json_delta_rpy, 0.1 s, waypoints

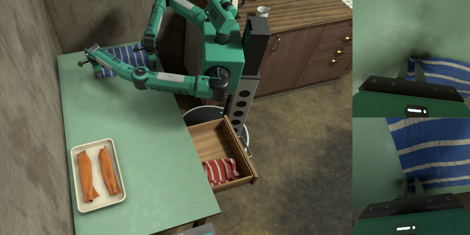R 455 -154 813, 1 -3 -100, 34 -94 3, 20. L 768 -46 813, 0 -3 -100, 34 -94 3, 20. Base. Camera 279 1251 2139, 0 -60 -80, -100 -3 2

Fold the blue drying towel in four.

{"right": {"position": {"x": 1.1, "y": -4.1, "z": -3.8}, "rotation": {"roll": 0.5, "pitch": 0.2, "yaw": -0.1}, "grip": 0.12}, "left": {"position": {"x": 2.0, "y": -3.6, "z": -5.2}, "rotation": {"roll": 0.2, "pitch": 0.2, "yaw": 0.0}, "grip": 0.12}, "base": {"forward": 0.0, "left": -0.1, "turn_left": -0.1}}
